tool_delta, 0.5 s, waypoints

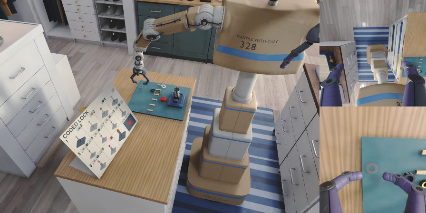R -142 1025 1259, 0 100 0, 97 0 -26, 39, tips 0 -29 130, 0 27 131. L 491 446 631, 0 100 -1, -97 0 22, 126, tips 0 75 146, 0 -74 147. Base. Camera 1062, 0 70 71, 100 1 0

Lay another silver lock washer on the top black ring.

R500499512502501499497t500502500i500498499 L500500500500498500500 B500500501
